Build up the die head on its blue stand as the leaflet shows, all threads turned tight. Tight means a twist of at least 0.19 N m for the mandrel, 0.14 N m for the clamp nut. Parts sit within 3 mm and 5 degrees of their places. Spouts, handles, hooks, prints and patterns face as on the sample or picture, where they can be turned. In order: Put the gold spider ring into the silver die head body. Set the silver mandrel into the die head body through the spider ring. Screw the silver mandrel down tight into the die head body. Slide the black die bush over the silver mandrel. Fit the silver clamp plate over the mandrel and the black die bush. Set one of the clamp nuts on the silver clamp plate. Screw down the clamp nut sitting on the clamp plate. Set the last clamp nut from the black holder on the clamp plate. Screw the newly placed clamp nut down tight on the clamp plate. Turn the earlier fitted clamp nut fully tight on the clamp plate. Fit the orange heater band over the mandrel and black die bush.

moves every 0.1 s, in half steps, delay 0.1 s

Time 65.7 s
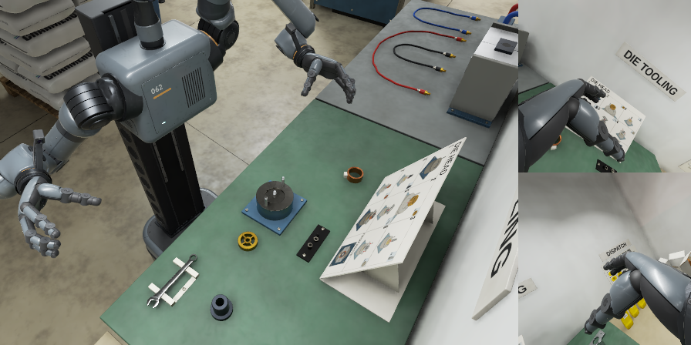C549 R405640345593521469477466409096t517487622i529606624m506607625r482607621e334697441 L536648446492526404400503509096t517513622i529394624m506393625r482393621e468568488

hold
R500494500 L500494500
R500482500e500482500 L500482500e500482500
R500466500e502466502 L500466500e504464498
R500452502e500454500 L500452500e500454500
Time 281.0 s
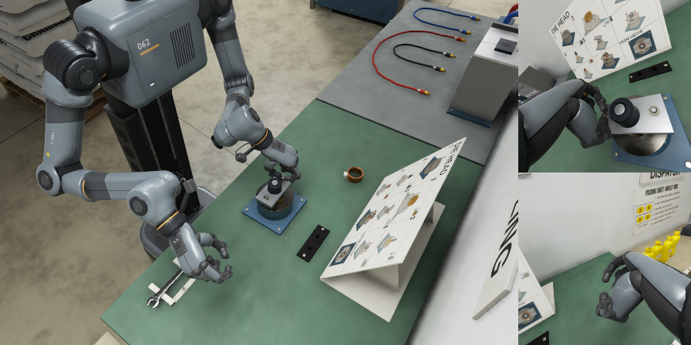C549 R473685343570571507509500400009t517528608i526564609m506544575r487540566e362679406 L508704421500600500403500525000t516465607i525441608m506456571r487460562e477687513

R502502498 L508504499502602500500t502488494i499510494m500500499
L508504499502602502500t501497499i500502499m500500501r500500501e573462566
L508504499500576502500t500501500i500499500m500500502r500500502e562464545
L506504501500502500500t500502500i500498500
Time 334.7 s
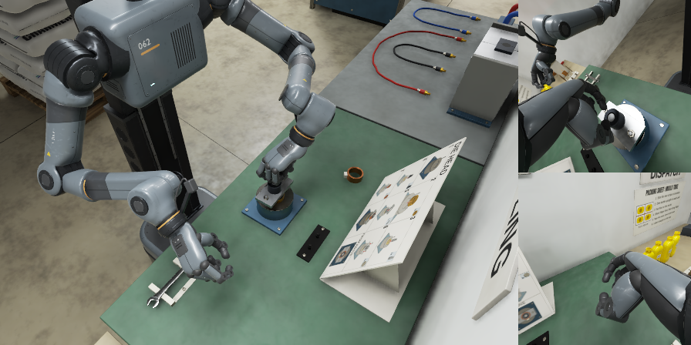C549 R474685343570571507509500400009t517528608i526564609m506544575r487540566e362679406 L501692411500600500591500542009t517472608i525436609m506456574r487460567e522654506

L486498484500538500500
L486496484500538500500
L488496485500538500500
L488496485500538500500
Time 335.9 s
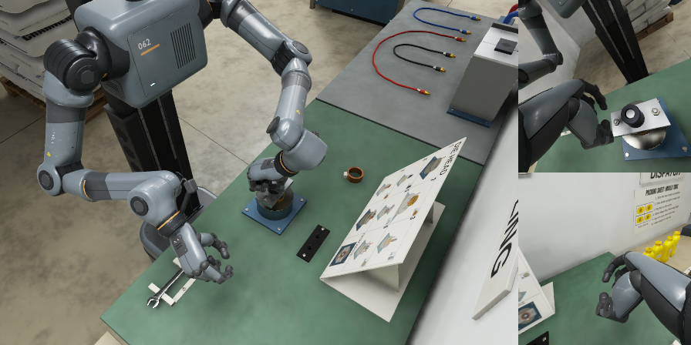C549 R474685343570571507509500400009t517528608i526564609m506544575r487540566e362679406 L493693403500600500591500458009t517472608i525436609m506456574r487460567e515643477

L500514500500532500500e493474473
L500514500500528500500e492476477
L502510500500522500500e496476481
L500508500500516498500e497480488
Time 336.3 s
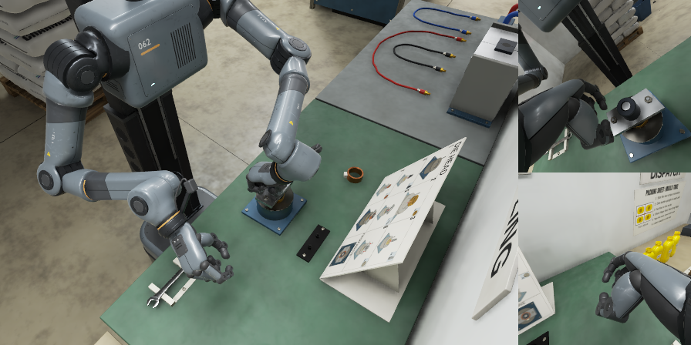C549 R474685343570571507509500400009t517528608i526564609m506544575r487540566e362679406 L493696403500600500580500440009t517472608i525436609m506456574r487460567e514637472

L500506500500510500500e499486492
L500502500500504500500
hold
hold
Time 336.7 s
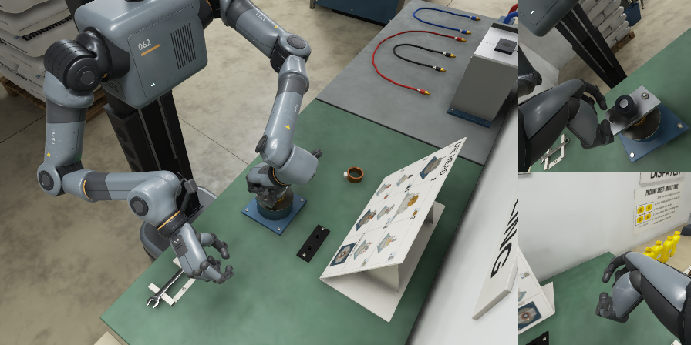C549 R474685343570571507509500400009t517528608i526564609m506544575r487540566e362679406 L493696403500600500577500436009t517472608i525436609m506456574r487460567e514636470

hold
L500504502500496500500
L498510502500492500500
L496518502500486500500
L494522499500480500500
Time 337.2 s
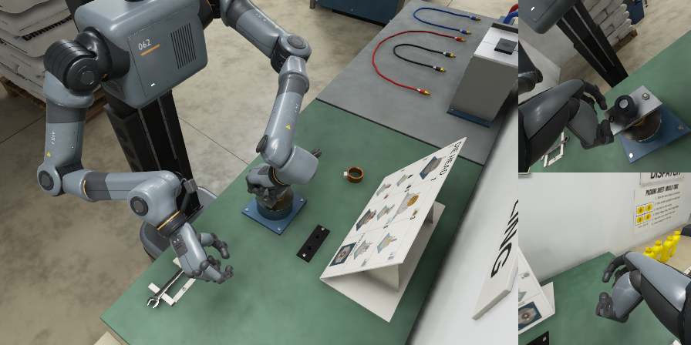C549 R474685343570571507509500400009t517528608i526564609m506544575r487540566e362679406 L493698403500600500580500441009t517472608i525436609m506456574r487460567e514637471

L496522502500480500500
L496520502498482500500
L496520502498486500500
L498518500500492500500
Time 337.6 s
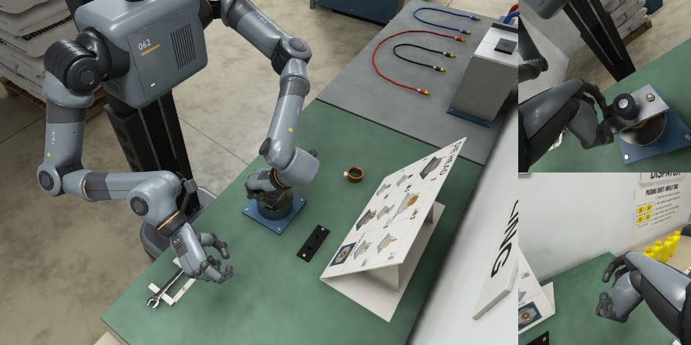C549 R474685343570571507509500400009t517528608i526564609m506544575r487540566e362679406 L492703403500600500588500452009t517472608i525436609m506456574r487460567e515640474

L500516500500496500500
L500516500
L500510502
hold
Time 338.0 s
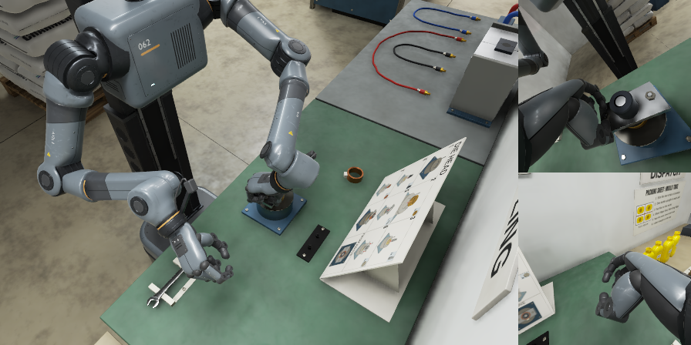C549 R473685343570571507509500400009t517528608i526564609m506544575r487540566e362679406 L492705403500600500589500453009t518472608i525437608m506456574r487460567e514641474

hold
Li500499501
hold
L502502500t499500500i500498501
L502498500
L502498500500498500500
L500500500
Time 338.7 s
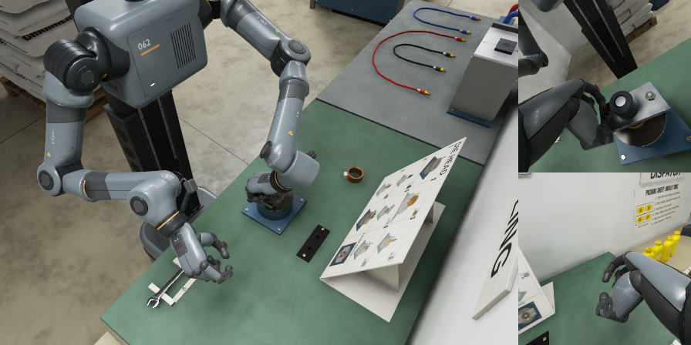C549 R473685343570571507509500400009t517528608i526564609m506544575r487540566e362679406 L492705403500600500589500454009t517471607i526436609m506456574r487460567e514641474

hold
Lt501498500i500502500
Lt501495500i500505500
hold
